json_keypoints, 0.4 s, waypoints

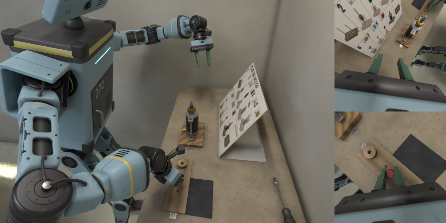R 398 -250 41, 33 33 -88, 71 -70 1, 21. L 528 277 270, 12 -50 -86, -97 -22 0, 43. Base. Camera 455 -745 695, -11 81 -57, 99 8 -9
{"right": {"points": [357.7, -289.8, 146.7, 383.1, -235.7, 40.7, 412.1, -264.2, 40.9]}, "left": {"points": [514.3, 336.8, 373.5, 497.8, 270.2, 270.1, 558.9, 284.3, 270.3]}, "base": [0.0, 0.0, 0.000]}

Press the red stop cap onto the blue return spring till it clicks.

{"right": {"points": [372.8, -177.2, 252.8, 409.0, -133.8, 146.4, 422.2, -149.2, 146.5]}, "left": {"points": [514.1, 337.1, 373.6, 497.7, 270.5, 270.3, 558.8, 284.6, 270.5]}, "base": [-0.1, 0.2, 0.000]}
